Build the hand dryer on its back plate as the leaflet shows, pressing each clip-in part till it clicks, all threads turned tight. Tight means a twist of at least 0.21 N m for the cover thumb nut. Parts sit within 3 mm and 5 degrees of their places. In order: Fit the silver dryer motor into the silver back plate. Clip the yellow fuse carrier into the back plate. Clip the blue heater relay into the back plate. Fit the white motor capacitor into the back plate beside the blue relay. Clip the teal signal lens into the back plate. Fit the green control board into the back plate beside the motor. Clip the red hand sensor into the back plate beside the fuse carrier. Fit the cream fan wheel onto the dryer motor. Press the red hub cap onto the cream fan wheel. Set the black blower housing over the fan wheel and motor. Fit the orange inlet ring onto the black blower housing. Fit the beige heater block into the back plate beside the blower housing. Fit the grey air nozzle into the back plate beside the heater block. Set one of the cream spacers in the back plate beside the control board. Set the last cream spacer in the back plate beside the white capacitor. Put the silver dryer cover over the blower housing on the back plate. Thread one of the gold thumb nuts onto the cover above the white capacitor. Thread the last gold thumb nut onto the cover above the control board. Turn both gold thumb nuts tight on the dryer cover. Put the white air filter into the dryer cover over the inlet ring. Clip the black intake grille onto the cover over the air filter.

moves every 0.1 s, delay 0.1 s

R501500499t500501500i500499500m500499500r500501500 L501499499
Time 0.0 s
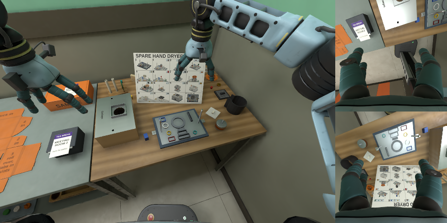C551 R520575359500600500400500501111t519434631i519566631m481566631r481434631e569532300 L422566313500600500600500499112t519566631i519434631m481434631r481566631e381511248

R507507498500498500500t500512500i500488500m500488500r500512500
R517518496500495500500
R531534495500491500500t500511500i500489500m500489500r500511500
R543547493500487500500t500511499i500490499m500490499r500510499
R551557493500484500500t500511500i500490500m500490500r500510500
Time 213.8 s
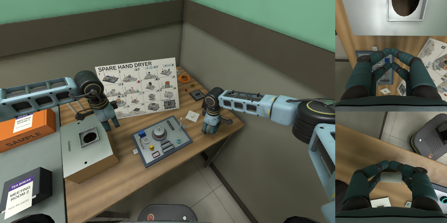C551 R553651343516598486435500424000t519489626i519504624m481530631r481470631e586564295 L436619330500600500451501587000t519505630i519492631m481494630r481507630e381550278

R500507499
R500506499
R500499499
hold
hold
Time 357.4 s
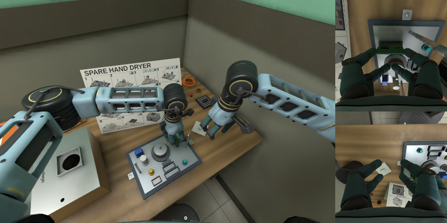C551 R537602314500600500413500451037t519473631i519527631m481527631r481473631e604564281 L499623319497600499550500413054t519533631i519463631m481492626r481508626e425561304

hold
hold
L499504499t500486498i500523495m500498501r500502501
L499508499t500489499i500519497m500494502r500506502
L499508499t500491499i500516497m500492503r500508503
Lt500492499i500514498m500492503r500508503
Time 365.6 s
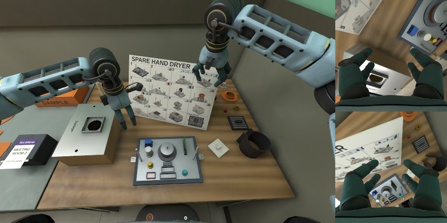C551 R534575355514597522585500447050t519466631i519533631m481533631r481467631e584540297 L453602330500600500550500413078t519548631i519453631m481452631r481548631e390552288

B504470558
B503475547
B502482535
B501489523
hold
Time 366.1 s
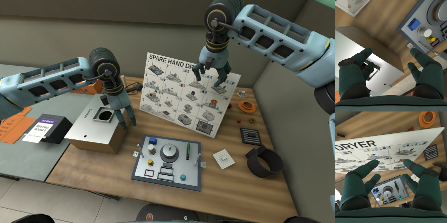C551 R534575355514597522585500447050t519466631i519533631m481533631r481467631e584540296 L453602330500600500550500413078t519548631i519453631m481452631r481548631e389552288

hold
hold
hold
hold
hold
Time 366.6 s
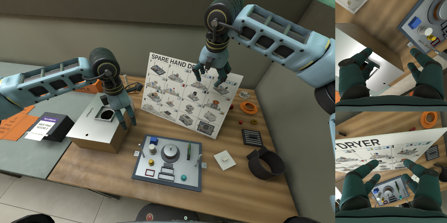C551 R534575355514597522585500447050t519466631i519533631m481533631r481467631e585540296 L454602330500600500550500413078t519548631i519453631m481452631r481548631e390552288

R512492508500499501500
R524485518499498501500
R538480528499497501500
R547480533498496501500
R553485535498494502500
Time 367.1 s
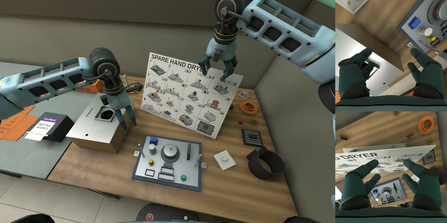C551 R544570362512597520586500450050t519466631i519533631m481533631r481467631e586539296 L454602330500600500550500413078t519548631i519453631m481452631r481548631e390552288

R557492535497493502500
R558505531496491502500
R557518526495490502500
R552533519495489502500
R547544513495488502500
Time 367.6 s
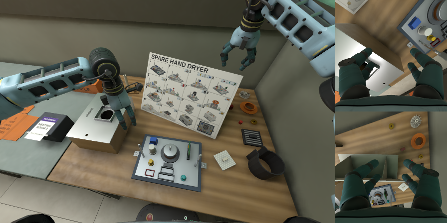C551 R565573374506599515592500460050t519466631i519533631m481533631r481467631e585539296 L454602330500600500550500413078t519548631i519453631m481452631r481548631e390552288

R539554506495488502500
R533559500495488501500
R526563495495489501500
R521564492495490501500
R517565489495490501500
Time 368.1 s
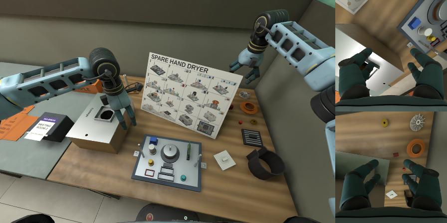C551 R578596375502600508597500475050t519466631i519533631m481533631r481467631e588549295 L454602330500600500550500413078t519548631i519453631m481452631r481548631e390552288

R514565487495491501500
R510565485496491501500
R508563484496492501500
R505554485497493501500
R503542487497494500500
